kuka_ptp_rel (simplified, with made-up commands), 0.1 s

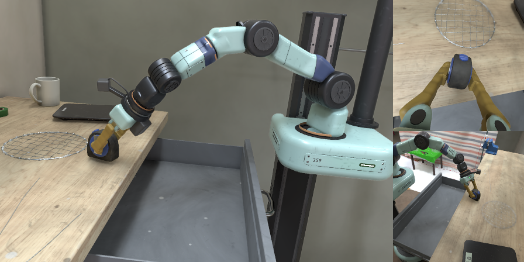R joints 70 56 67 133 -34 -106, 146 -496 198, -21 -61 -77, -95 33 0, 30. Torso joints 721. Camera 853 -251 473, -95 -5 -30, -8 99 8

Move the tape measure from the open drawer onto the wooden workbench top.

PTP_REL {A1 0.07, A2 0.29, A3 0.04, A4 -0.35, A5 0.27, A6 0.38}
GRIP(0.0)
